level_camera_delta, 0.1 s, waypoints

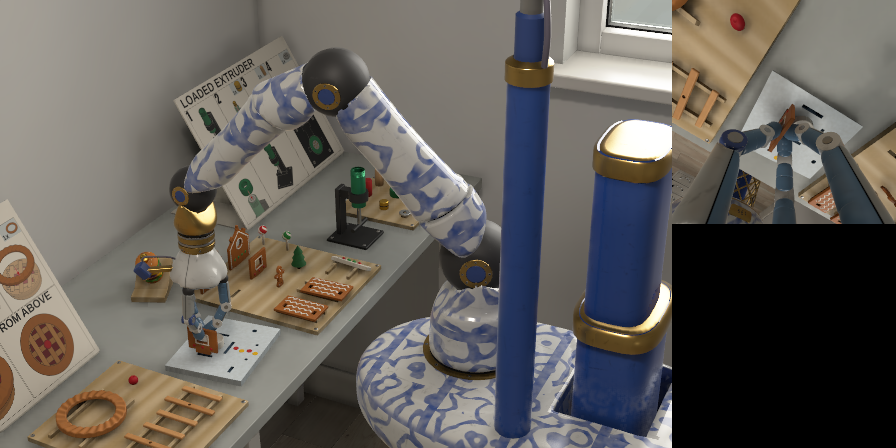R -261 1030 1559, -3 100 -7, 35 7 93, 2, tips 0 -11 147, 6 5 146, -6 5 146. Base. Camera 1085, -2 48 88, 100 4 0

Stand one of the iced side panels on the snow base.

R500502500500499500498t500510495i490493494m508493494 B500500500
